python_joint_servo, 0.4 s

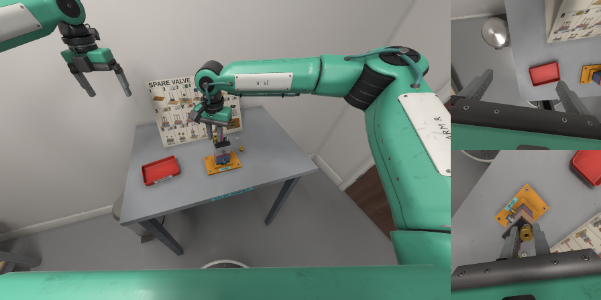R joints 107 14 -99 93 -75 84 -84, 552 32 165, 0 0 -100, 32 95 0, 24. L joints 124 50 -109 83 110 -100 31, 625 378 302, 0 0 -100, 0 -100 0, 110. Torso joints 587. Camera 136 1 529, 69 -1 -72, -1 -100 0
right.servo_j([1.860, 0.236, -1.727, 1.626, -1.302, 1.473, -1.466])
right.gripper.move(0.024)
left.servo_j([2.159, 0.878, -1.904, 1.445, 1.917, -1.746, 0.537])
left.gripper.move(0.110)
torso.move(0.587)

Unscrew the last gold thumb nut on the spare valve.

right.servo_j([1.899, 0.225, -1.776, 1.616, -1.258, 1.430, -0.903])
right.gripper.move(0.039)
left.servo_j([2.161, 0.877, -1.903, 1.444, 1.918, -1.748, 0.537])
torso.move(0.586)
